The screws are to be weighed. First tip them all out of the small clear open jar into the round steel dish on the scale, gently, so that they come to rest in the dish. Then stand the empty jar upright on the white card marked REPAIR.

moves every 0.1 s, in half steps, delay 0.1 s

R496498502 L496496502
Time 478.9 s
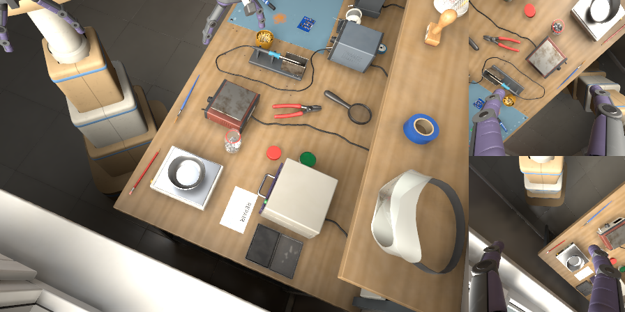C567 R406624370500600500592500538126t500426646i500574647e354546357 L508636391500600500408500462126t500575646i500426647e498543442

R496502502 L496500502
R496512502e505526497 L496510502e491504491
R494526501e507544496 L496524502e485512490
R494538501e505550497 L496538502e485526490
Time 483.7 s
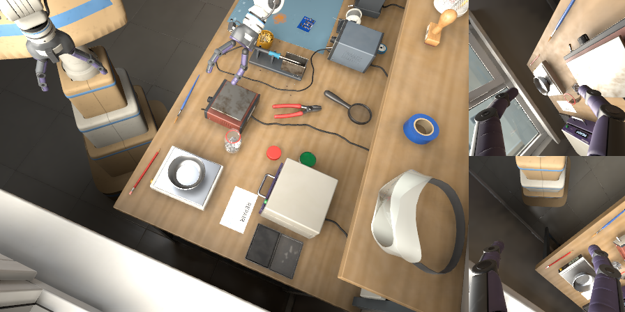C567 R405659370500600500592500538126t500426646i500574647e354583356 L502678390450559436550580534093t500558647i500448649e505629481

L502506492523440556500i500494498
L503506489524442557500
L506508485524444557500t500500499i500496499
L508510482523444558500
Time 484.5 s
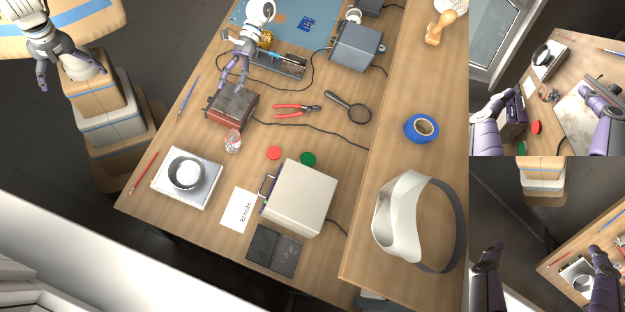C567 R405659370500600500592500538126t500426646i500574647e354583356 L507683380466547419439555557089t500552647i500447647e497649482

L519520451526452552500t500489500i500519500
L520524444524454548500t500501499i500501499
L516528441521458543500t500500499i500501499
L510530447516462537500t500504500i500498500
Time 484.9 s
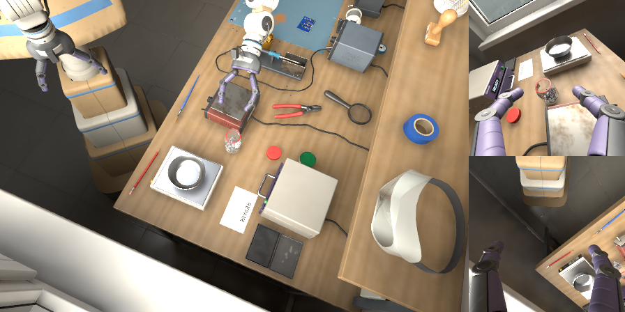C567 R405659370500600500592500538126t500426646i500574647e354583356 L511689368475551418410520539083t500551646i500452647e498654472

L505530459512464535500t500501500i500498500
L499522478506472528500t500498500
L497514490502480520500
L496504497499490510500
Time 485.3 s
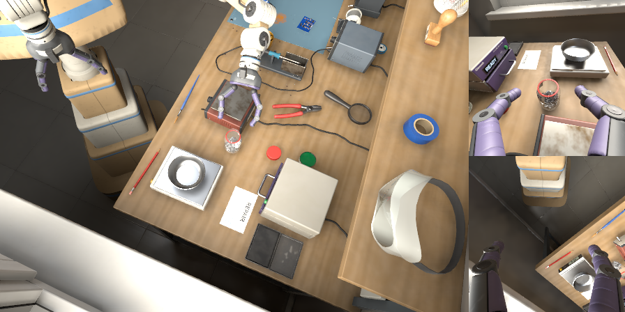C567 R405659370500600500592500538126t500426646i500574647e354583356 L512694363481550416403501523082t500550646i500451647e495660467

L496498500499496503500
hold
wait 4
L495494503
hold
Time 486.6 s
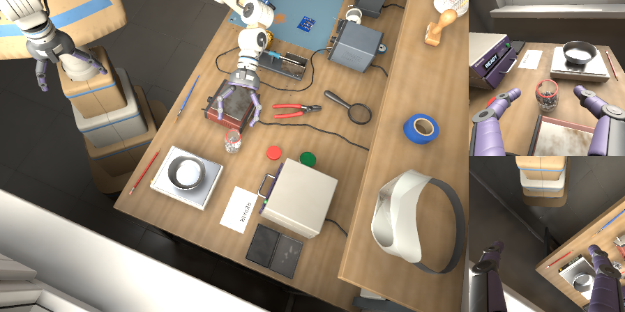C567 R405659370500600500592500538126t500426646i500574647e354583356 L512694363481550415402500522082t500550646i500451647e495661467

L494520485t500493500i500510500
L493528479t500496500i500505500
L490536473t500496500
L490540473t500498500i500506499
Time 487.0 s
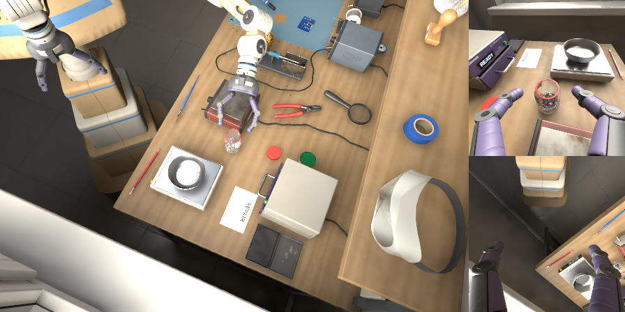C567 R405659370500600500592500538126t500426646i500574647e354583356 L511701358481550415402500522072t500545646i500457647e494664463

L491538480t500489499i500519497
L495528487t500498500i500504500
L495518491i500495501
L496510497i500488502
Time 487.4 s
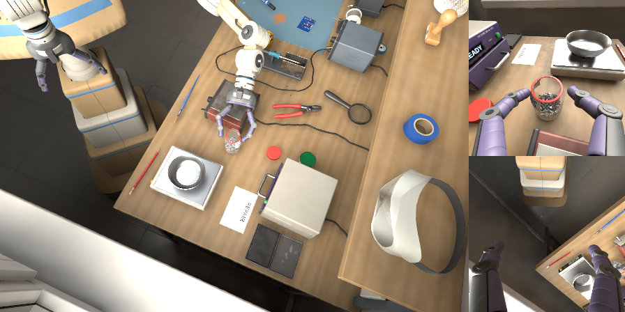C567 R405659370500600500592500538126t500426646i500574647e354583356 L510707354481550415402500522056t500540646i500467646e492666458

Li500492500
Lt500501500i500497500
L496496502
hold
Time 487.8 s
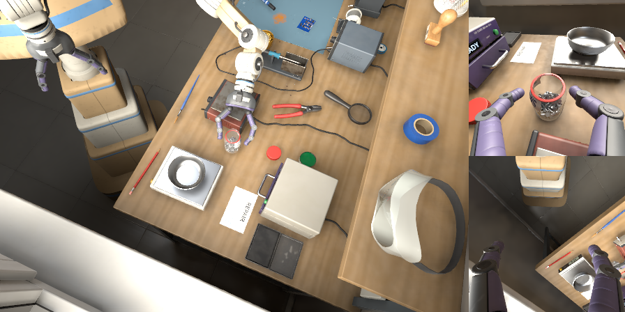C567 R405659370500600500592500538126t500426646i500574647e354583356 L510709354481550415402500522069t500543646i500457647e492666458

Lt500495500i500505500
hold
Lt500495500i500505500
Lt500495500i500505500
Lt500495500i500505500
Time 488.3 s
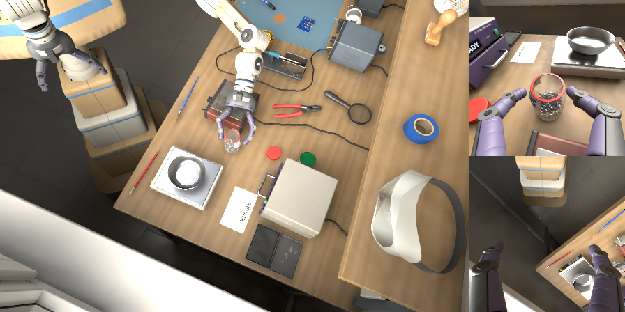C567 R405659370500600500592500538126t500426646i500574647e354583356 L510709354481550415402500522059t500537646i500462647e492666458

Lt500499500i500505500
Lt500502500i500505500
Lt500499500i500501500
Lt500494499i500508498
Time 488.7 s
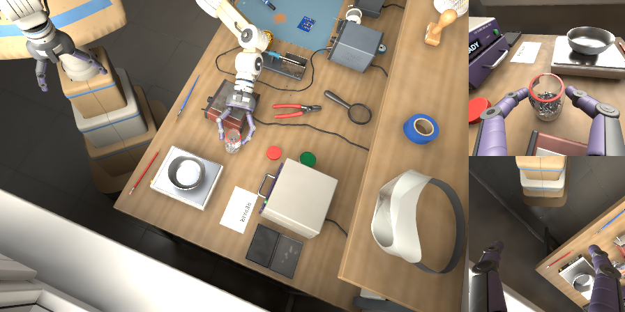C567 R405659370500600500592500538126t500426646i500574647e354583356 L510709354481550415402500522052t500535646i500467646e492666458

Lt500488498i500514497
Lt500486497i500518495
hold
Lt500487498i500519496
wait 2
L497490499
L497480499
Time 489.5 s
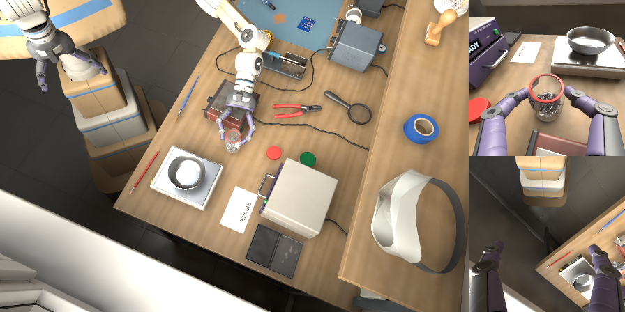C567 R405659370500600500592500538126t500426646i500574647e354583356 L510708354481550415402500522050t500533646i500467646e492666458

L495462498
L491448496498498496500
L483436486498498492500
L475430475495498487500
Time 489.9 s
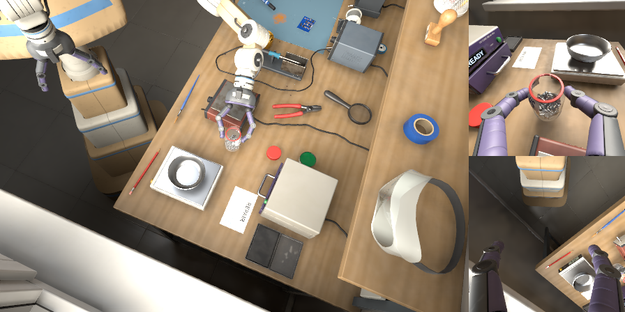C567 R405659370500600500592500538126t500426646i500574647e354583356 L509701353483550415402502521050t500533646i500467646e493665459

L466434462491496480500
L456440449487494473500
L446454438487494464500
L440464432490494456500
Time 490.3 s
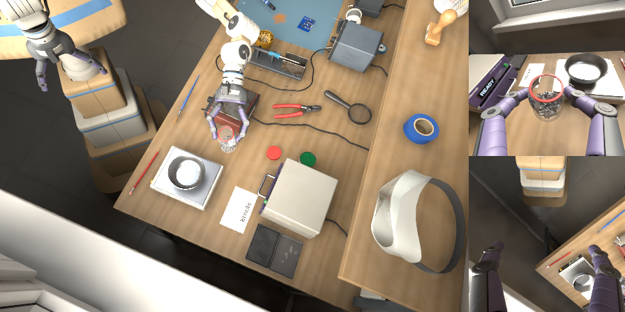C567 R405659370500600500592500538126t500426646i500574647e354583356 L502688343494546411403520517050t500533646i500467646e489669455

L440476432491496450500
L444486435494498447500
L450496445497500449500
L458498457500500454500
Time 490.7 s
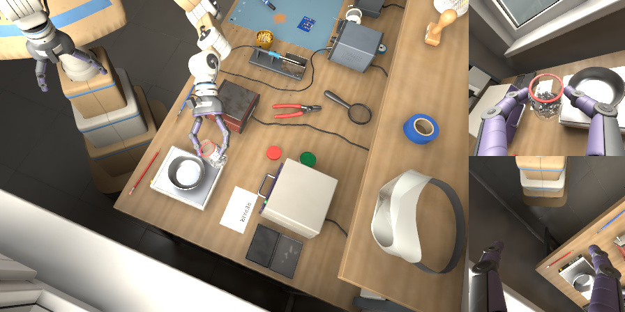C567 R405659370500600500592500538126t500426646i500574647e355583356 L490684327514540409419558513050t500534646i500468646e481676445

L472500474501502468500
L483500486502502478500
L493498495501502488500
hold
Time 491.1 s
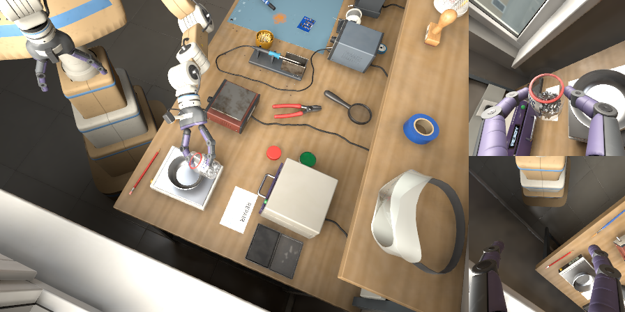C567 R405659370500600500592500538126t500426646i500574647e355583356 L486684323520538410431571514050t500534646i500468646e478678442

hold
L496498502
hold
hold
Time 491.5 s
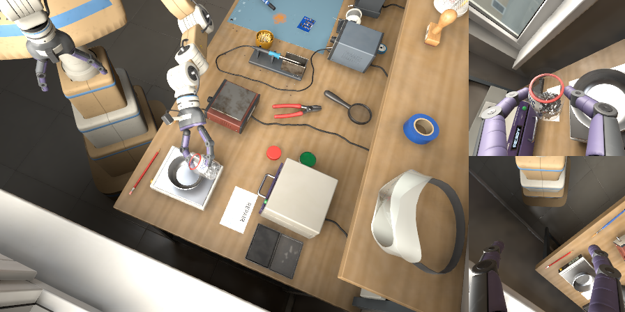C567 R405659370500600500592500538126t500426646i500574647e355583356 L486685323520538410431571514050t500534646i500468646e478678442

hold
hold
hold
hold
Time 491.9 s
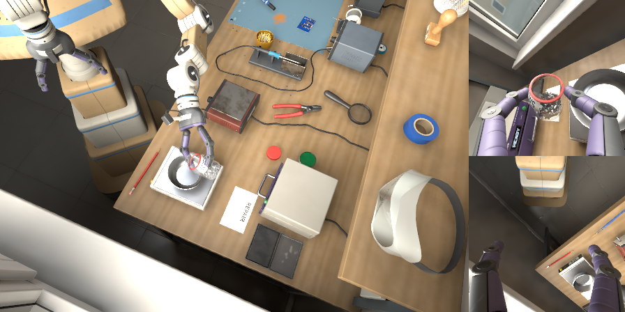C567 R405659370500600500592500538126t500426646i500574647e355583356 L486685323520538409431571514050t500534646i500468646e478678442

hold
hold
L500498500501502493500
L502502499500506484500
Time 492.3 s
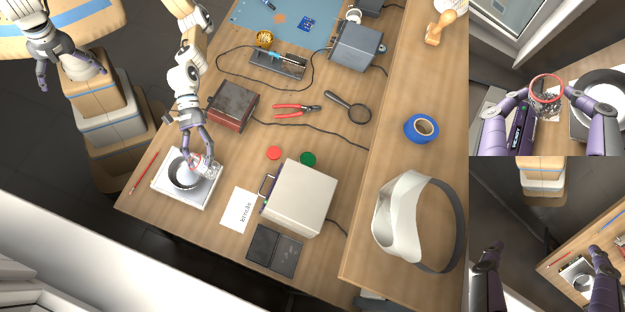C567 R405659370500600500592500538126t500426646i500574647e355583356 L486685323520538409432572515050t500534646i500468646e478678442

L505508497500510470500
L505512497502514458500e518488504
L504510495502518449500
L503506494502520444500
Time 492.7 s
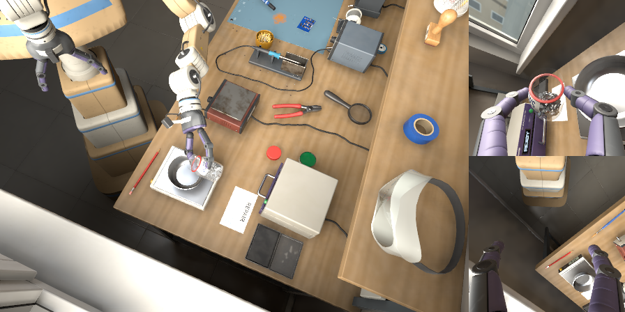C567 R405659370500600500592500538126t500426646i500574647e355583356 L488687322521534408452585521050t500534646i500468646e481676443

L502502495503518444500
L500500496503516444500
L496500497501514447500
L494502497499514448500
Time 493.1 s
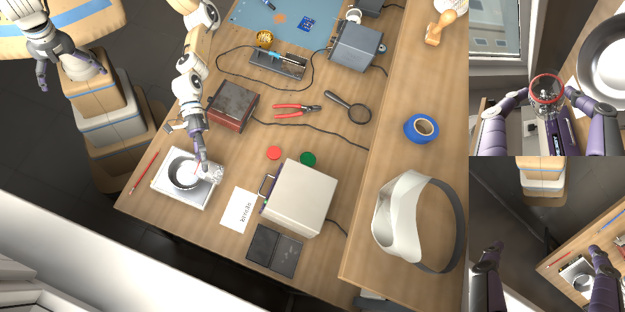C567 R405659370500600500592500538126t500426646i500574647e355583356 L489689320521526406498597526050t500534646i500468646e483674443

L492502498497512452500
L493502499495508457500
L491504500495506462500
L491502500496506463500t500486497
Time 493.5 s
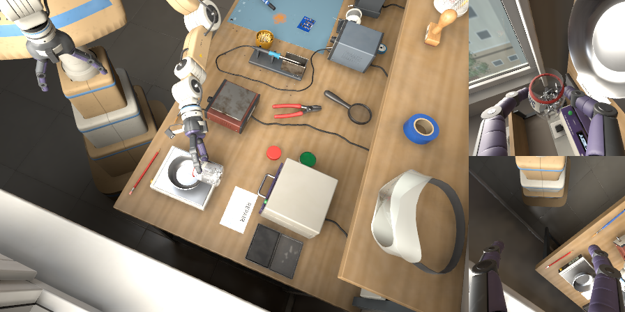C567 R405659370500600500592500538126t500426646i500574647e355583356 L487690320521516404531592523050t500534646i500468646e482674443

L493500499496504468500
L493500499496502472500
L492500502498502476500
L492498502498502476500
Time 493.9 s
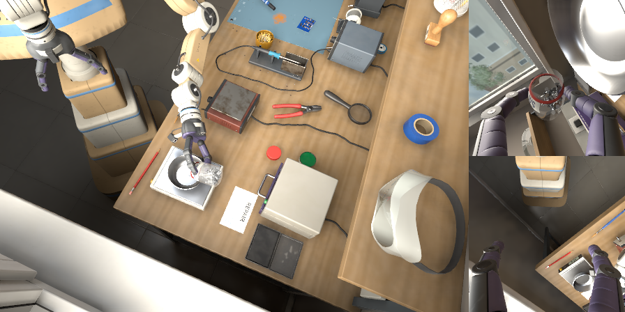C567 R405659370500600500592500538126t500426646i500574647e355583356 L487690319522510403549585520050t500534646i500468646e481675443

L492498502497502477500
L491496500497502477500
L492496502497502479500
L492494502497500479500
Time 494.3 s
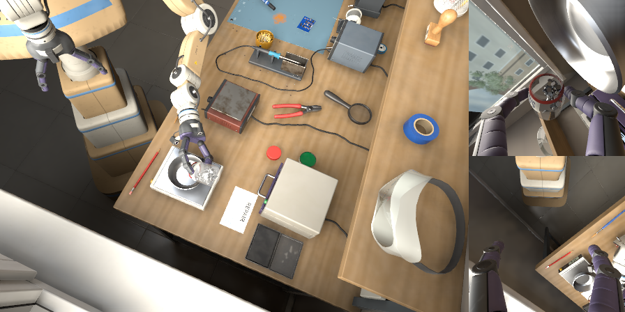C567 R405659370500600500592500538126t500426646i500574647e355583356 L485690320521504402564575517050t500534646i500468646e480676442

L492494502497500477500
L489494501497500477500
L489492501497500479500
L490488503499500478500
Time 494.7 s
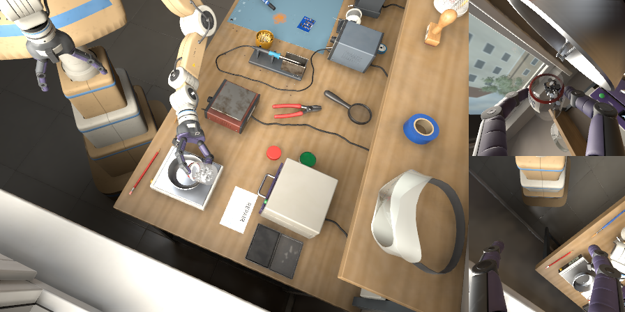C567 R405659370500600500592500538126t500426646i500574647e355583356 L484690320522499402574565516050t500534646i500468646e479676441

L490488503499500478500
L490488503497500477500
L489488501497498477500
L489486501497498477500
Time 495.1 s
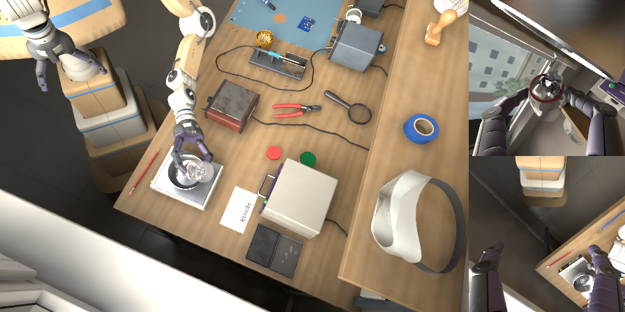C567 R405659370500600500592500538126t500426646i500574647e355583356 L483688320521494402584552515050t500534646i500468646e479677440

L488486502498498476500e501498490
L488486504497498477500e501498490
L492488502498498483500
L494492501499500489500
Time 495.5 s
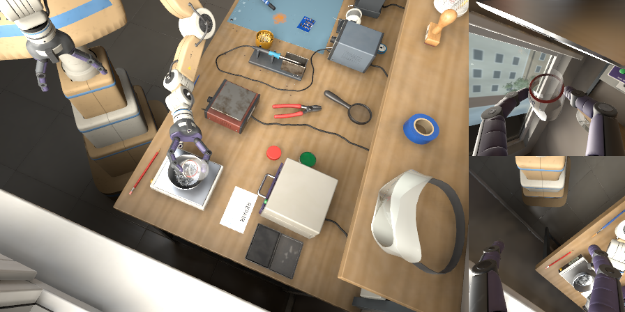C567 R405659370500600500592500538126t500426646i500574647e355583356 L481686320521489403592536516050t500534646i500468646e479676439

L494494501499500494500
L496496502
hold
hold
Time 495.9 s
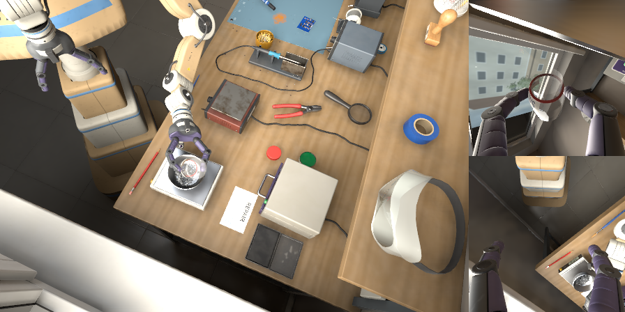C567 R405659370500600500592500538126t500426646i500574647e355583356 L480685320521488403593534516050t500534646i500468646e479677439

L498494501500500509500
L498492501501500522500
L502486499500502541500
L505484497499502557500
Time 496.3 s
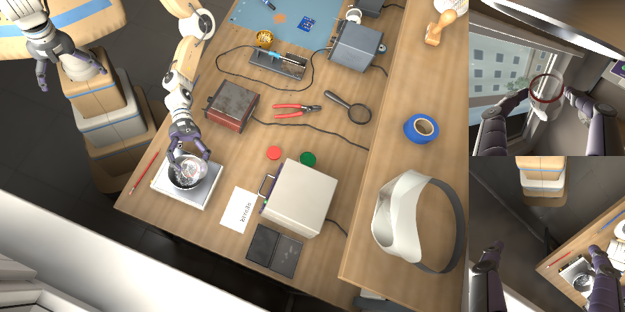C567 R405659370500600500592500538126t500426646i500574647e355583356 L481684320522491403586549515050t500534646i500468646e479676440

L511482494499500569500
L516482491497496579500
L521484489497494579500
L522488486497492579500
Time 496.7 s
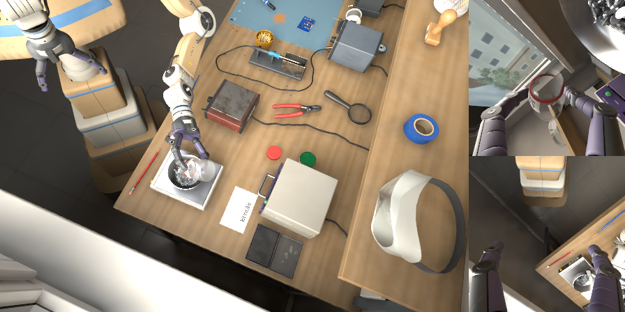C567 R405659370500600500592500538126t500426646i500574647e355583356 L484682318526501403553583515050t500534646i500468646e479677440

L525490484495488580500e498496483
L528492485495486578500
L533494482495482578500
L532498480495480578500
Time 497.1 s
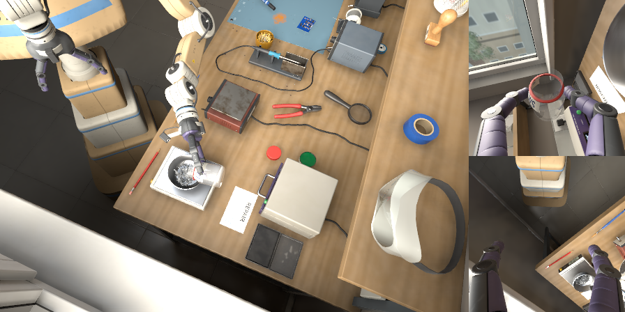C567 R405659370500600500592500538126t500426646i500574647e355583356 L491681315530515406497599514050t500534646i500468646e477676437

L532500480493476575500
L535504481493474575500
L536508478492472573500
L536512478490470574500
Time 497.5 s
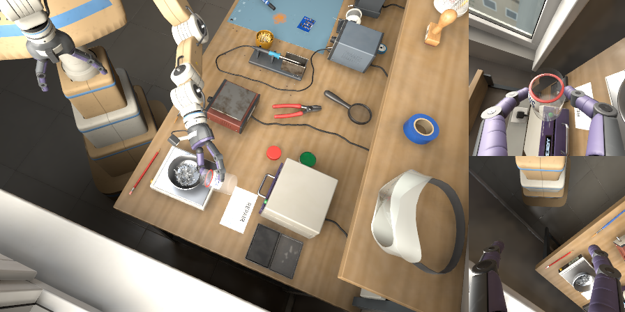C567 R405659370500600500592500538126t500426646i500574647e355583356 L499683310534528410443582504049t500534646i500468646e472677428

L538518477490466574500
L539524479488464570500
L539534479488462566500
L536542478490462565500
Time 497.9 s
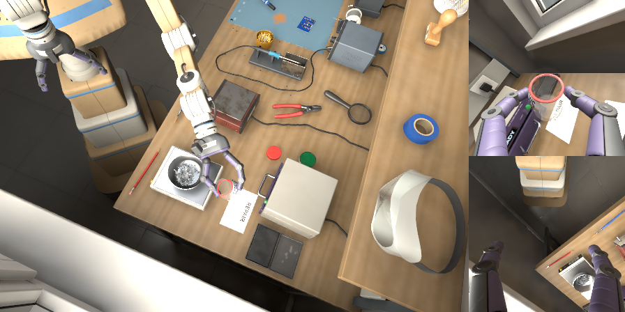C567 R405659370500600500592500538126t500426646i500574647e355583356 L509690304538542417409535476049t500534646i500468646e464675417

L527548483490468553500
L521552489491474539500
L513546495495482523500
L505540497499488514500
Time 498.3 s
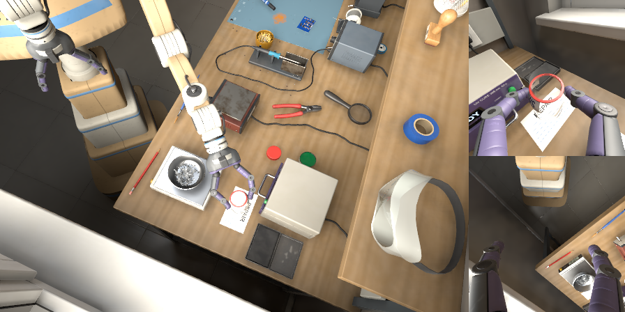C567 R405659370500600500592500538126t500426646i500574647e355583356 L514700301539549422409505458049t500534646i500468646e461670408

L501530502499494507500
L499522503499496503500
L499512503
L496504502
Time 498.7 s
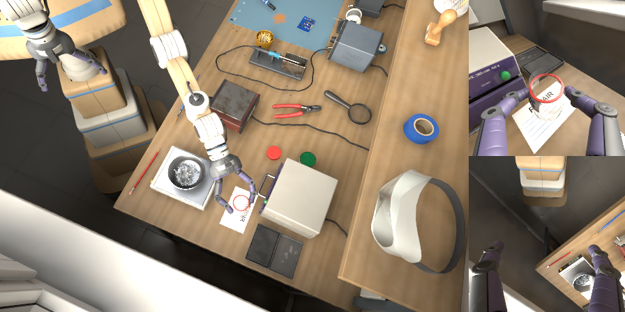C567 R405659370500600500592500538126t500426646i500574647e355583356 L515707301540550423411500454049t500534646i500468646e461668406

L496500502
hold
hold
Lt500489498i500515497
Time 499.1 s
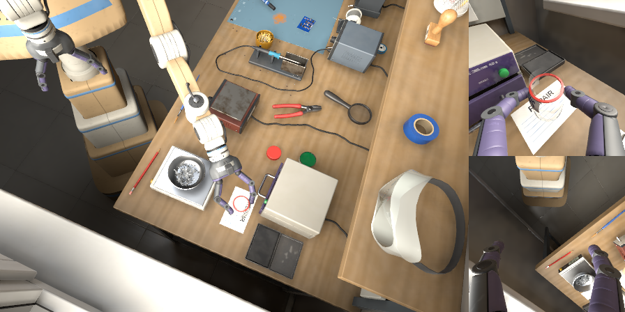C567 R405659370500600500592500538126t500426646i500574647e355583356 L515708301540550423411500454052t500534646i500466646e461668406

Lt500496499i500505499
Lt500501500i500499500
Lt500503500i500497500
Lt500505500i500496500
Lt500508500i500492500
Lt500506500i500494500
Lt500503500i500496500
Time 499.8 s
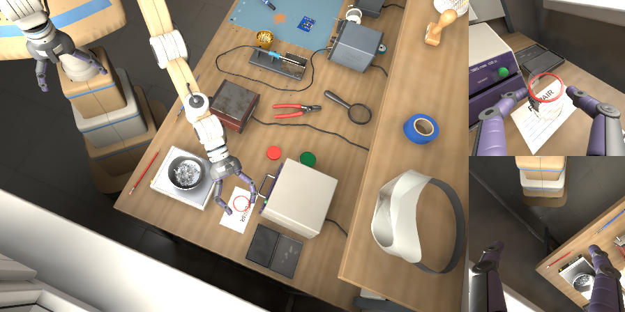C567 R405659370500600500592500538126t500426646i500574647e355583356 L515708301540550423411500454063t500540646i500461647e461668406

L497494504
L497488504
L496480505t500502500i500498500
L493462508e506508511
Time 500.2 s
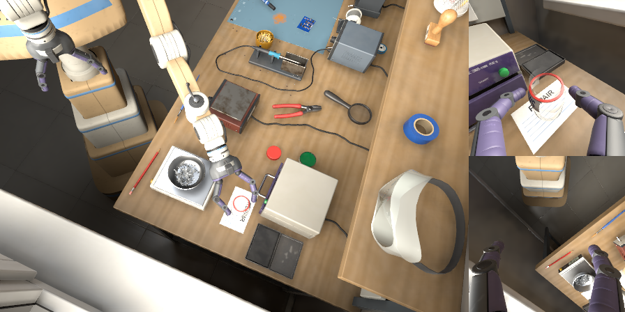C567 R405659370500600500592500538126t500426646i500574647e355583356 L515707301540550423411500454067t500542646i500459646e460669407

L490448515t500504500i500496500
L487436526i500496500
L481430533t500505500i500494500
L478432539i500496500
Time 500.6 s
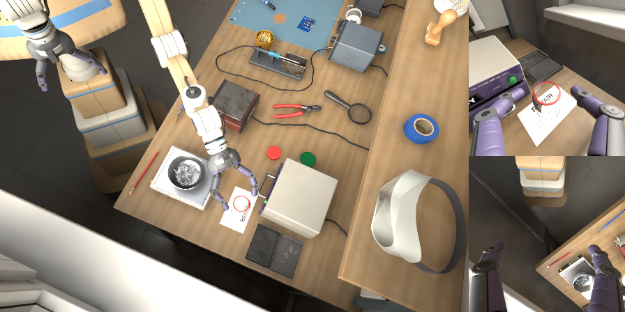C567 R405659370500600500592500538126t500426646i500574647e355583356 L513695306540550423411500454075t500546646i500455647e459674412

L477436542t500505500i500495500
L477444542t500503500
L478452539t500503500i500497500
L484466529
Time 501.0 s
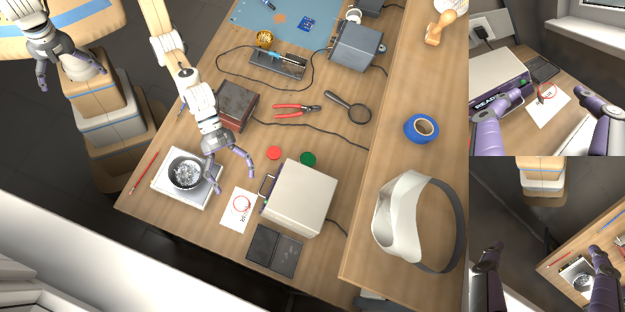C567 R405659370500600500592500538126t500426646i500574647e355583356 L509684313540550423411500454084t500550646i500450647e457678417

L489476517
L493488508
hold
L496496502
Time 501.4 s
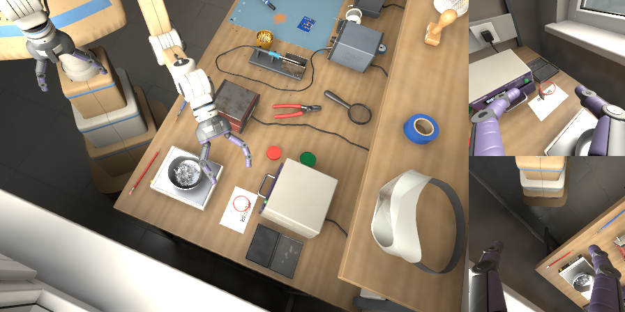C567 R405659370500600500592500538126t500426646i500574647e355583356 L507681316540550423411500454086t500552646i500450647e456679418

hold
hold
hold
hold
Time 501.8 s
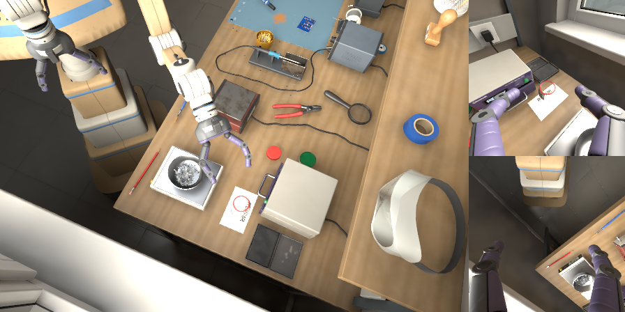C567 R405659370500600500592500538126t500426646i500574647e355583356 L507681317540550423411500454086t500552646i500450647e456679418

hold
hold
hold
hold
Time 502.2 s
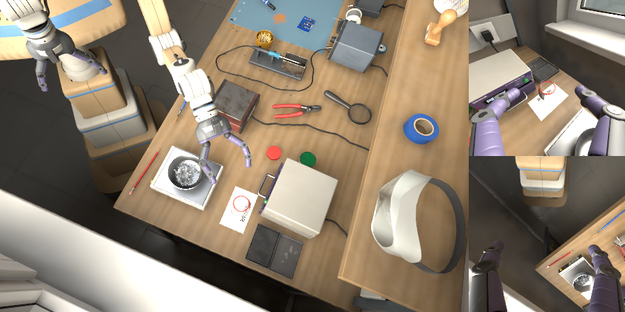C567 R405659370500600500592500538126t500426646i500574647e355583356 L507681317540550423411500454086t500552646i500450647e456679418

done
